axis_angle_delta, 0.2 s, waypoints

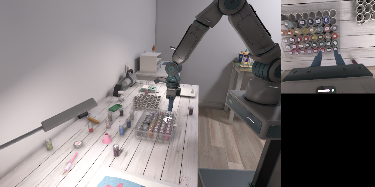R 502 -40 856, 0 0 -100, -23 -97 0, 40. Base. Camera 629 804 1276, 4 -93 -37, -100 -5 0

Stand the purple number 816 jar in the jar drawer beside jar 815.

position: -4.6 -3.5 0.0; rotation: 0.37 0.93 0.00 0.5
base: 0.0 0.0 0.0
